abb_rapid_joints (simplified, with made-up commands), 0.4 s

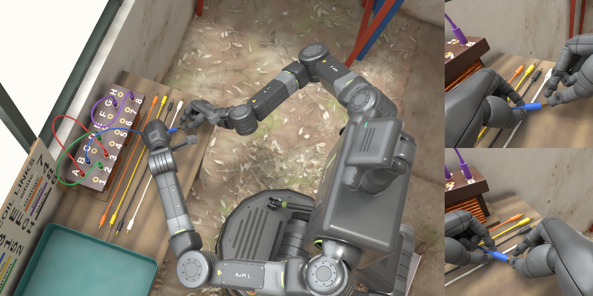R joints 38 43 -63 117 -3 -74 131, 505 -153 34, 49 46 -74, 69 -73 1, 0, tips 15 38 125, 16 54 126, 6 44 70, -10 41 61, -22 40 56. L joints 62 13 -74 71 68 -37 16, 546 -111 24, -13 -39 -91, -77 62 -16, 0, tips 14 -39 125, 16 -56 126, 7 -44 64, -10 -41 58, -21 -41 52. Torso joints 257. Base. Camera 341 439 1509, 1 -35 -94, -94 -32 10
T_ROB_R: MoveAbsJ [37.8,43.4,-63.4,116.7,-2.5,-73.8,130.8], v10, fine, tool0;
T_ROB_R: g_MoveTo 0.0;
T_ROB_R: Set_thumb [15.2,37.6,124.7];
T_ROB_R: Set_index [16.2,54.3,126.3];
T_ROB_R: Set_middle [6.4,43.8,70.2];
T_ROB_R: Set_ring [-9.8,41.5,61.4];
T_ROB_R: Set_little [-21.6,40.0,55.5];
T_ROB_L: MoveAbsJ [62.2,12.5,-73.8,70.5,68.2,-37.0,16.1], v10, fine, tool0;
T_ROB_L: g_MoveTo 0.0;
T_ROB_L: Set_thumb [13.7,-39.4,124.8];
T_ROB_L: Set_index [16.0,-55.8,125.9];
T_ROB_L: Set_middle [6.5,-44.1,63.9];
T_ROB_L: Set_ring [-9.7,-40.7,57.6];
T_ROB_L: Set_little [-21.4,-40.6,51.9];
Set_torso [256.6];
Set_base [0.0,0.0,0.0];

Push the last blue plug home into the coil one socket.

T_ROB_R: MoveAbsJ [38.7,48.1,-61.9,123.2,1.5,-75.0,128.3], v100, fine, tool0;
T_ROB_R: g_MoveTo 8.3;
T_ROB_R: Set_thumb [15.3,30.2,124.9];
T_ROB_R: Set_index [15.7,63.0,125.3];
T_ROB_R: Set_middle [6.4,43.7,73.5];
T_ROB_R: Set_ring [-9.8,41.1,64.6];
T_ROB_R: Set_little [-20.6,38.1,57.9];
T_ROB_L: MoveAbsJ [65.9,20.3,-75.5,82.8,68.1,-37.5,10.3], v150, fine, tool0;
T_ROB_L: Set_thumb [15.7,-49.3,121.7];
T_ROB_L: Set_index [18.0,-45.7,122.9];
T_ROB_L: Set_middle [6.5,-44.9,63.0];
T_ROB_L: Set_ring [-10.6,-42.1,56.1];
T_ROB_L: Set_little [-21.4,-41.5,50.9];
